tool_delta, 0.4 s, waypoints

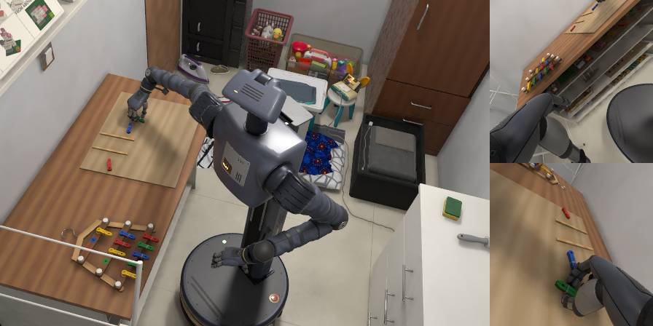R -318 1598 1657, -1 100 1, -66 0 -75, 24, tips 15 28 125, 21 67 125, 4 66 125, -11 47 116, -21 39 60. L 129 1587 898, 0 100 0, 94 0 -35, 96, tips 15 12 123, 21 -106 124, 4 -106 125, -13 -107 122, -28 -104 102. Base. Camera 1622, 8 74 66, 99 -11 0

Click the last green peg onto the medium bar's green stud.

R501499501500501500491t500507500i501497501m500497501r499504502l500500500 L500500500 B500500500
